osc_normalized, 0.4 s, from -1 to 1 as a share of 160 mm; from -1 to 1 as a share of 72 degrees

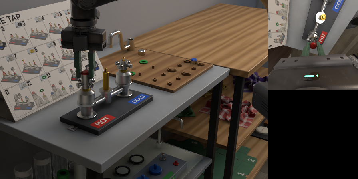R 106 673 146, 0 0 -100, -37 -93 0, 24. Base. Camera -925 768 546, 89 -20 -40, -21 -98 1

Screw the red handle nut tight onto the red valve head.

[-0.002, 0.002, 0.001, -0.001, -0.002, 0.110, 1.00, 0.000, 0.000, 0.000]
